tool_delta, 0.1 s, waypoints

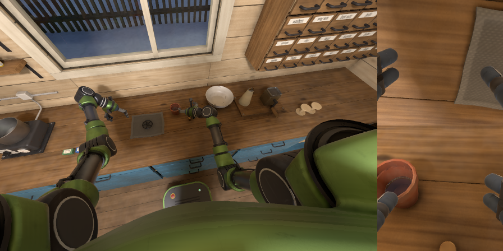R -10 710 568, -29 57 77, 94 -1 35, 94, tips 0 -56 145, 12 55 147, -12 55 147. L -478 720 485, 0 100 0, 98 0 19, 90, tips 0 54 146, 12 -53 147, -12 -53 147. Camera 812, 0 86 50, 100 0 0

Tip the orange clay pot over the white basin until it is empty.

R502442511502500499501t500500500i500500500m500500500 L500500500500500500499t500500499i500500499m500501500
